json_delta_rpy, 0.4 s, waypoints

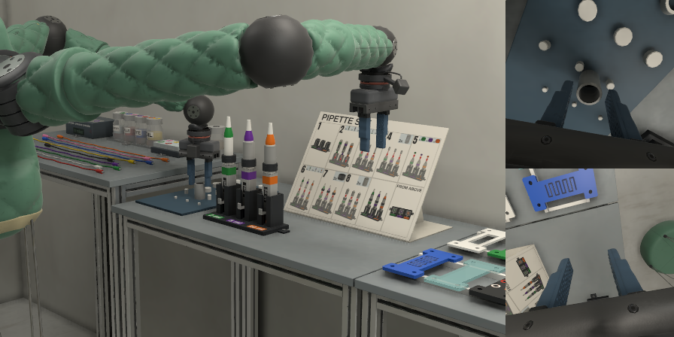R 731 -547 274, 0 0 -100, -100 -7 0, 46. L 799 168 59, 0 0 -100, 40 -92 0, 42. Camera -619 -1731 591, 64 74 -20, 76 -65 0

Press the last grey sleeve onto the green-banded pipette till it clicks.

{"right": {"position": {"x": 0.2, "y": 0.1, "z": -0.1}}, "left": {"position": {"x": -0.1, "y": 0.0, "z": -13.9}}}
